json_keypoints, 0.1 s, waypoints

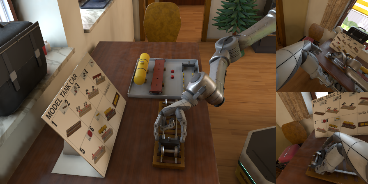R 855 176 79, 28 70 -66, 92 -39 -2, 49, tips 11 6 134, 16 93 135, 7 49 68, -11 46 60. L 532 351 291, 31 -76 -57, -88 -45 12, 104, tips 9 10 133, 25 -112 135, 6 -113 135, -11 -113 131. Base. Camera 1066 740 707, -15 -80 -58, -97 22 -5
{"right": {"points": [822.4, 92.3, 158.1, 823.6, 189.4, 79.6, 887.4, 162.6, 77.9], "thumb": [11.2, 5.8, 134.0], "index": [16.4, 93.4, 135.3], "middle": [6.7, 49.1, 67.8], "ring": [-10.7, 46.3, 60.4]}, "left": {"points": [495.0, 442.1, 359.0, 477.9, 322.7, 298.4, 587.0, 378.9, 283.1], "thumb": [8.8, 9.9, 133.1], "index": [24.9, -112.5, 134.8], "middle": [6.5, -112.6, 135.3], "ring": [-11.3, -113.2, 131.3]}, "base": [0.0, 0.0, 0.000]}

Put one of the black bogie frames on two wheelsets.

{"right": {"points": [819.7, 86.5, 178.5, 819.5, 183.6, 99.3, 885.4, 155.7, 97.4], "thumb": [11.3, 4.3, 134.0], "index": [16.4, 96.4, 135.3], "middle": [6.7, 48.1, 70.8], "ring": [-10.7, 45.3, 63.4]}, "left": {"points": [494.6, 441.9, 359.2, 477.7, 322.5, 298.4, 586.8, 378.8, 283.3]}, "base": [-0.3, 0.7, 0.000]}
